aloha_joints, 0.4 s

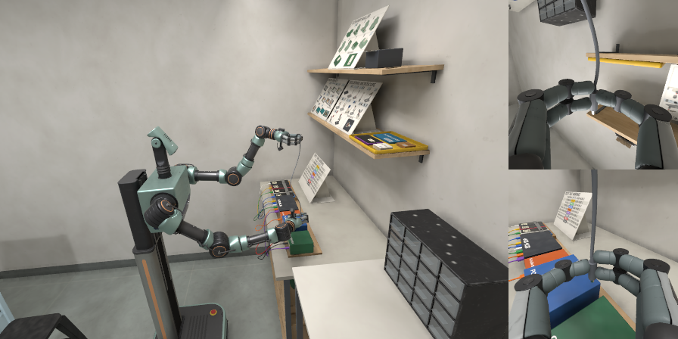R joints 40 -8 58 69 -52 10, 752 25 1011, 58 81 -11, 81 -57 9, 3, tips 0 -12 129, 12 8 130, -12 9 130. L joints 79 -7 70 35 -71 -110, 757 30 1442, 76 -64 -11, 65 76 3, 3, tips 0 12 130, 12 -7 130, -12 -9 131. Torso joints 700. Base. Camera 463 -1266 1800, 3 93 -35, 99 -6 -8
[1.372, -0.124, 1.230, 0.612, -1.247, -1.927, 0.02, 0.000, 0.012, 0.130, 0.012, -0.007, 0.130, -0.012, -0.009, 0.131, 0.697, -0.146, 1.009, 1.200, -0.899, 0.175, 0.02, 0.000, -0.012, 0.129, 0.012, 0.008, 0.130, -0.012, 0.009, 0.130, 0.700, 0.000, 0.000, 0.000]

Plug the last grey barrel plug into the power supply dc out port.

[1.233, -0.117, 1.432, 0.398, -1.529, -1.896, 0.00, 0.000, 0.000, 0.122, 0.012, 0.000, 0.126, -0.012, 0.002, 0.125, 0.663, -0.122, 1.065, 1.194, -1.042, -0.010, 0.00, 0.000, -0.001, 0.123, 0.012, -0.001, 0.126, -0.012, -0.001, 0.125, 0.701, 0.000, 0.000, 0.000]
